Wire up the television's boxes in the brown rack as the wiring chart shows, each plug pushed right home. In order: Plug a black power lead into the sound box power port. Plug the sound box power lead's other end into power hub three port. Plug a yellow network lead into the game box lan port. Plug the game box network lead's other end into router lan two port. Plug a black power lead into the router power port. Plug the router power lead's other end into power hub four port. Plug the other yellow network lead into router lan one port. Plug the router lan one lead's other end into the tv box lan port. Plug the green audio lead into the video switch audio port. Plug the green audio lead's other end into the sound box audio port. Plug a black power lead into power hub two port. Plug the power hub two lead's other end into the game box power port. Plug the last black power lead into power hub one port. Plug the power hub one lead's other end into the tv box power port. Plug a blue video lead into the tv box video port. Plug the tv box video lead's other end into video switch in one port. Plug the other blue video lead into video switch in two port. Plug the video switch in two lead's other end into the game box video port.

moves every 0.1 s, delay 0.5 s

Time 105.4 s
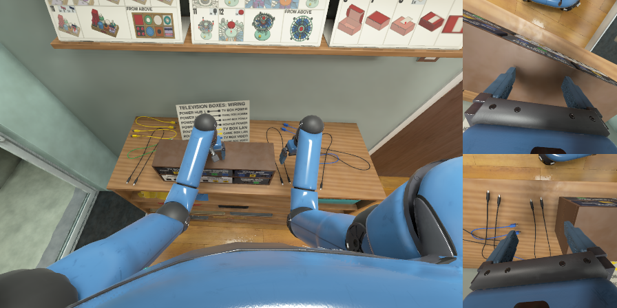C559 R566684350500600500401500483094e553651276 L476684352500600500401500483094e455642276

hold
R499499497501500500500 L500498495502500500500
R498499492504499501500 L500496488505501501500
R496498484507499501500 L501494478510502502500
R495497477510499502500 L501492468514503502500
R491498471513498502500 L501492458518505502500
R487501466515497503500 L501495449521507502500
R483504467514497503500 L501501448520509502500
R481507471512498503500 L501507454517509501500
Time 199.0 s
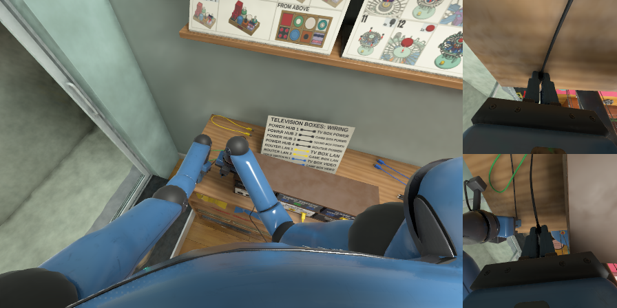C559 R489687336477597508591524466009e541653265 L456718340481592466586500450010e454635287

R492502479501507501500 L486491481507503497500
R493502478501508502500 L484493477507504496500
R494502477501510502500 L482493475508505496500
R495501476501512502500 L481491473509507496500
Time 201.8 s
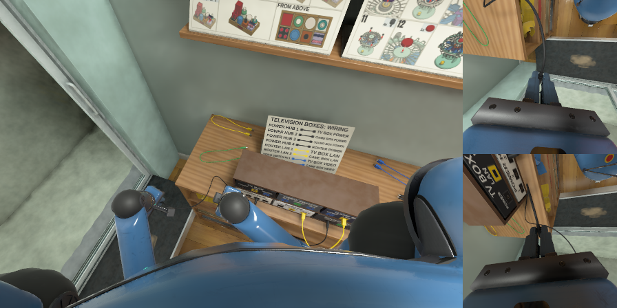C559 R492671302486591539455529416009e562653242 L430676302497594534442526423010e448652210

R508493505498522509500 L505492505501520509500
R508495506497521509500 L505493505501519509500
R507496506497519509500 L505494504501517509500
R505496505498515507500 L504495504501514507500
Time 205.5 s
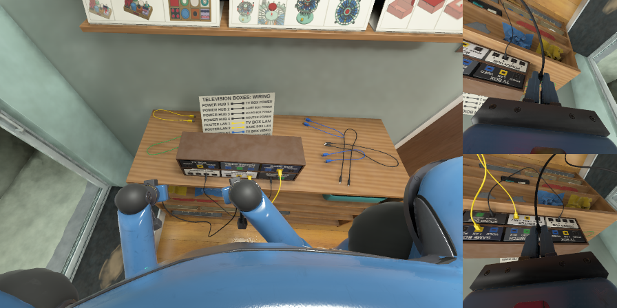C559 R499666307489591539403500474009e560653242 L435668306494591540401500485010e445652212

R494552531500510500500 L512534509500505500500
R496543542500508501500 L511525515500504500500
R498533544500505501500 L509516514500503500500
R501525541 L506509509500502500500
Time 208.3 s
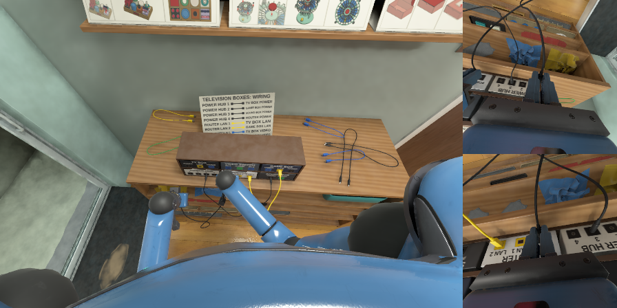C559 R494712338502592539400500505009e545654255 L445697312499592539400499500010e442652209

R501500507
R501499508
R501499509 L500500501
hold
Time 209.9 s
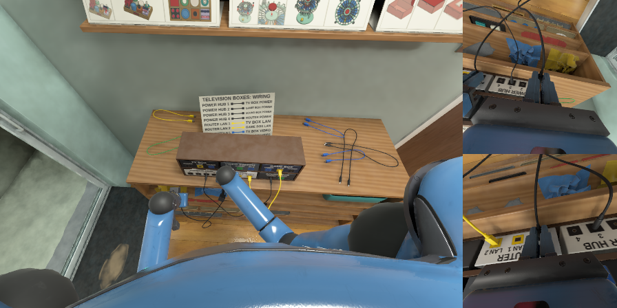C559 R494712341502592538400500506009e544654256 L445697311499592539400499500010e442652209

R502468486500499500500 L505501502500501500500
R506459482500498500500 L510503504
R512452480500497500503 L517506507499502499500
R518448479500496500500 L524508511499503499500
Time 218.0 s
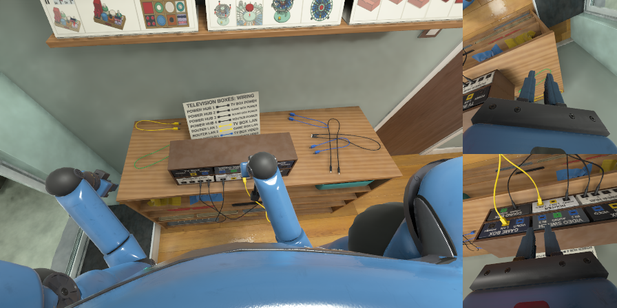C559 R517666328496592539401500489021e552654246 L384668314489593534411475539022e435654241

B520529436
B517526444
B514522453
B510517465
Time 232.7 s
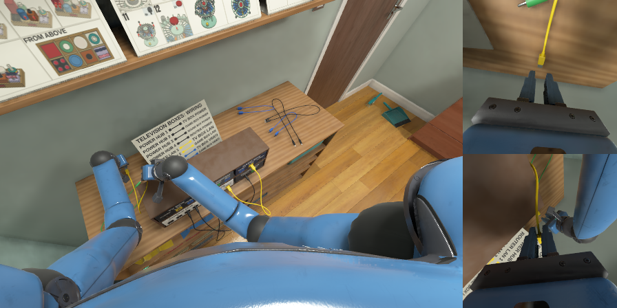C559 R416666322431570521428438469013e521648268 L363706353475590536417499444021e421645265

L501508500
hold
hold
L500499500500500500476
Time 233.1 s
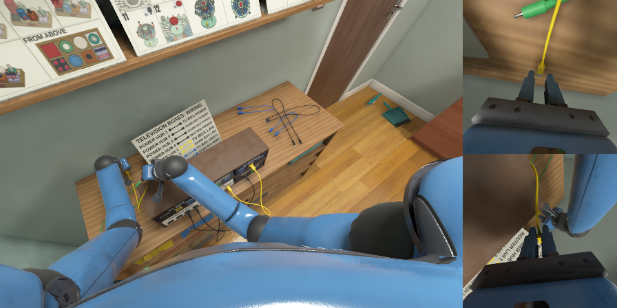C559 R416666322431570521428438469013e521648268 L364715352476590537417501444024e421645265

hold
hold
hold
hold
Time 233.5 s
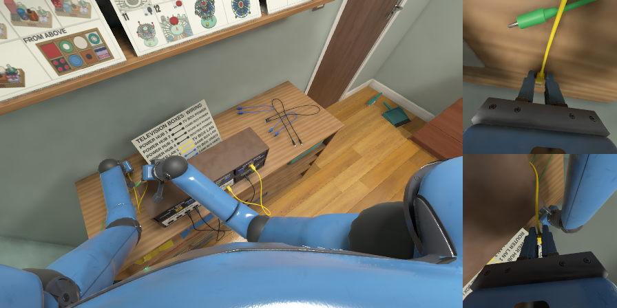C559 R416666322431570521428438469013e521648268 L364718352476590537417501444024e421645266

hold
hold
hold
R506498499501500498500 L499487499
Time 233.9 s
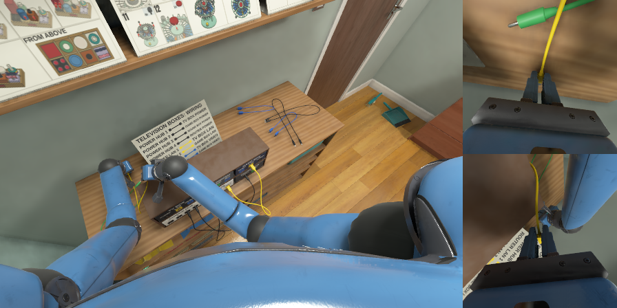C559 R416666322431570521428438469013e521648268 L364718352476590537417501444013e421645266

R513497498502500495500 L499473497
R521496498503500493500 L502461491
R527496497505500492500 L506453486
R533496497505500491500 L510447479500500501500
R536496497505501490500 L513445473
R538496498506501490500 L517448468501500501500
R539496498506501490500 L521451465
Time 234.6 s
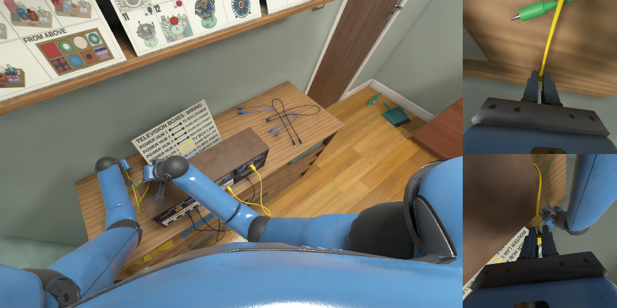C559 R420665322435572523425443467013e522649267 L364710351476590537417501444013e423647262

R542497498505502490500 L527456463500501500500
R545497498504503490500 L533460463500502500500
R549497498504504490500 L541467465500503500500
R554497499504504490500 L548473468500505500500
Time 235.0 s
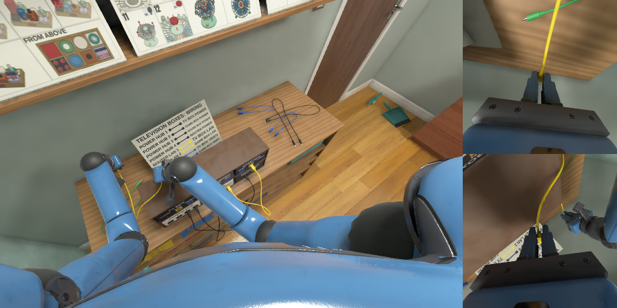C559 R434663321445578529418456464013e528651264 L369687341475589538417500444013e428651253

R559498499503504490500 L554481473500507500500
R562499498502505490500 L558489479500508500500
R563500498502506490500 L561496485499510500500
R562501498501505490500 L564499490499511499500
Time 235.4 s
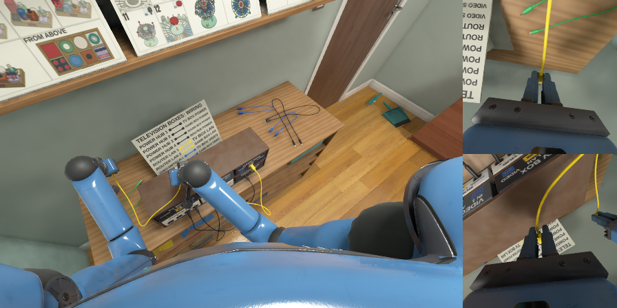C559 R453662320458583537412471464013e537653259 L381668325475588539416500446013e437654242

R557502500501504492500 L564500495499510499500
R551502502501504493500 L562501499500510499500
R541503503501503494500 L556502501500509499500
R531503504501502496500 L548503502500507499500
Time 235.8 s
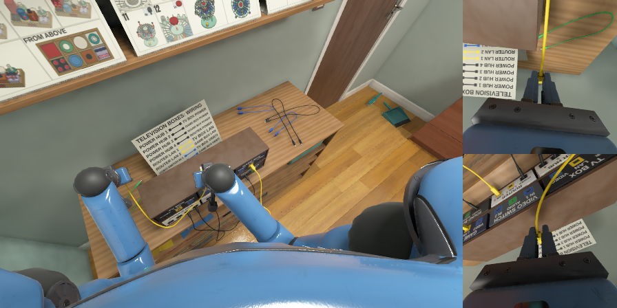C559 R479661319472586543406485469013e548654251 L405661315478588542411499455013e444654228

R522502503501502497500 L537503502500506499500
R516502502 L527502501500504499500
R509501501 L515501500
R503500500
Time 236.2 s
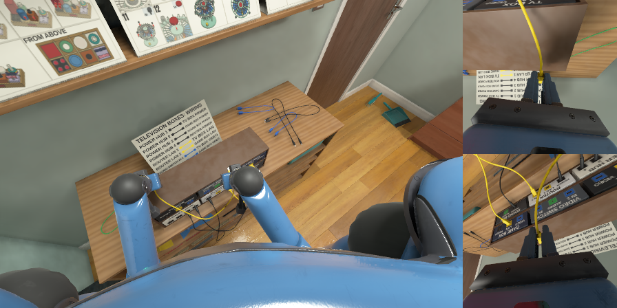C559 R503662319485588545403496474013e556654242 L432661313485588544405499469013e442654221

R500500500500500499500 L501500500
hold
hold
hold
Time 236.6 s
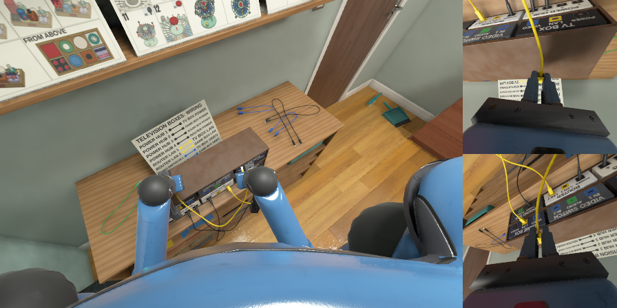C559 R512663320489588546403500476013e558653238 L447661313488588545403499476013e441654221

hold
B499498504
B497491515
B494482531
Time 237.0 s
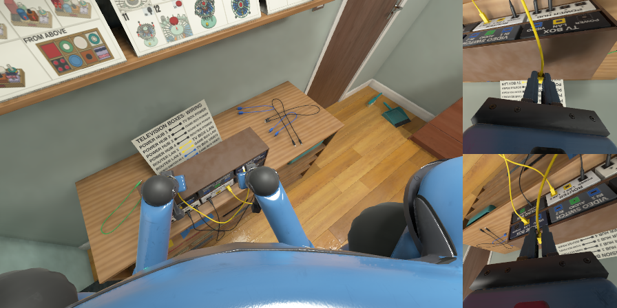C559 R512663320489588546403501476013e558653238 L447661313488588545403500476013e441654221

B492473546
B490466557
B488461565
B488459568
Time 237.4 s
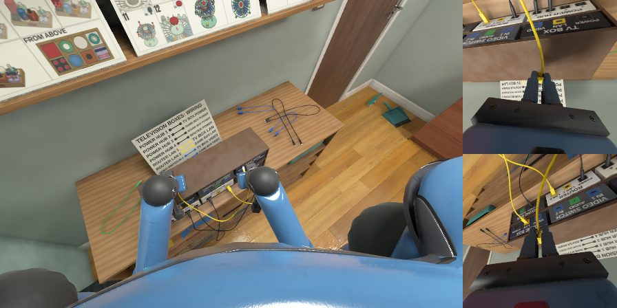C559 R512663320489588546403501476013e559653238 L448662313489589545403500476013e442654220

B489460567
B490464562
B491471552
B493478538
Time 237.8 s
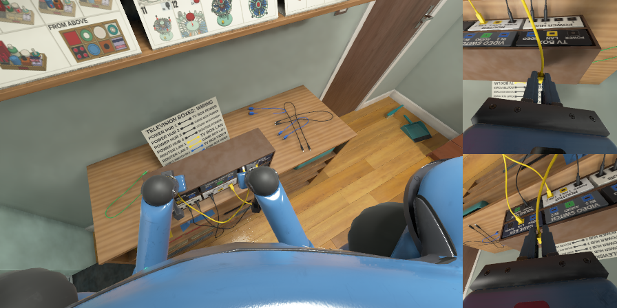C559 R512663320489588546403501476013e560653239 L448662313489588545403500476013e444654219

B495487523
hold
hold
hold
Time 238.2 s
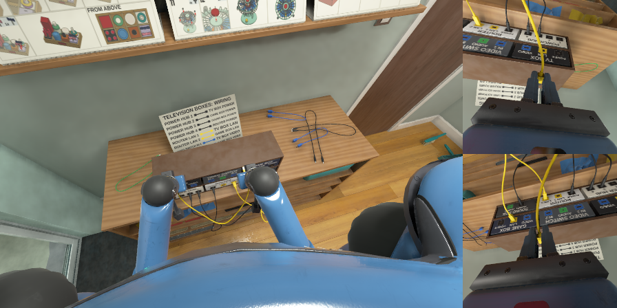C559 R512663320489588546403500476013e558653239 L447661313488588545403500476013e441654220

hold
hold
hold
hold
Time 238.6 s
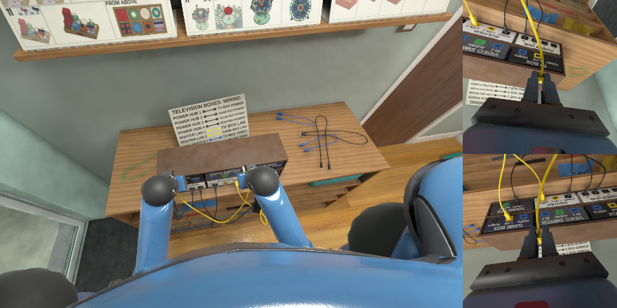C559 R512663321489588546403500476013e557653238 L447661313488588545403500476013e440654222

hold
hold
R494511497499501500500 L501505497500501500500
R490523493498502500500 L503510494499502500500
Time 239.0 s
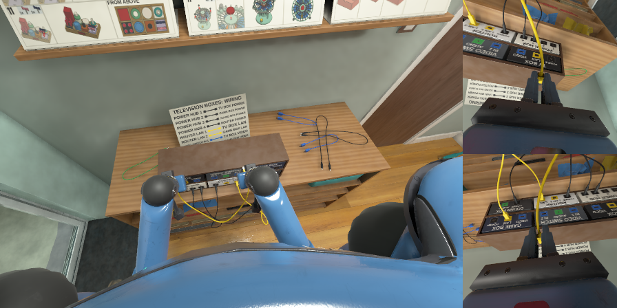C559 R512663320489588546403501476013e558653238 L447662313489588545403500476013e441654221

R486535487498503500500 L504514490499502500500
R484544483498503501500 L505517488499503500500
R482552482498503501500 L505522488499503499500
R482557484498502500500 L504525491499503499500
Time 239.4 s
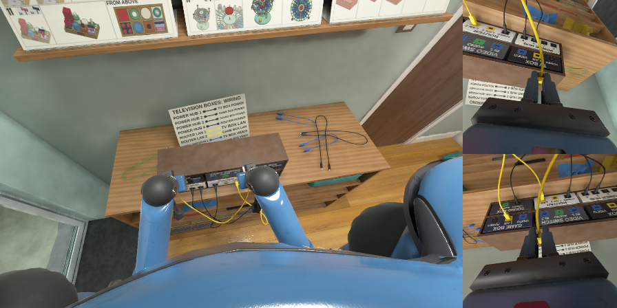C559 R512663320489588546403501476013e558653238 L448662313489588545403500476013e441654220

R481559492498501500500 L502528499499502500500
R482557503 L501531508499502500500
R484547516 L499531517
R486535524 L497529522
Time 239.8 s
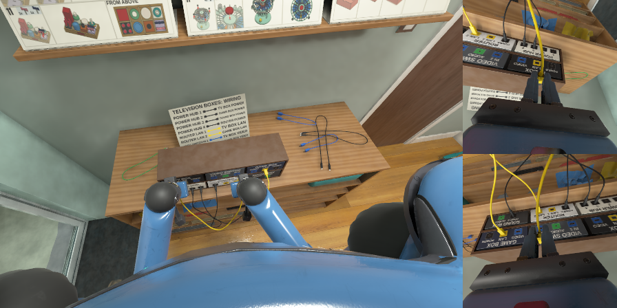C559 R505680315491590543402500481013e565652235 L449669309490589544402499480013e438652212

R491522526 L496524521
R495511523 L497517517
R498504514 L498508509
hold
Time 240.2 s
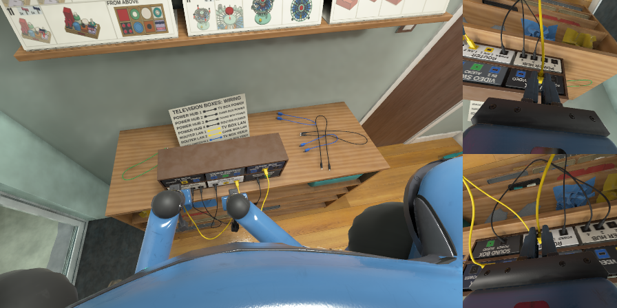C559 R497706313493591542402500483013e562653239 L450682310492590543401499483013e438652211

hold
L501499499
hold
hold
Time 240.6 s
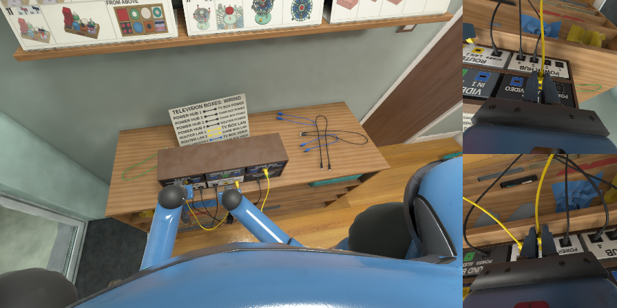C559 R494714323492591541402500482013e556654243 L449691318492590543401500483013e440653215

hold
R499500500
hold
R499499500
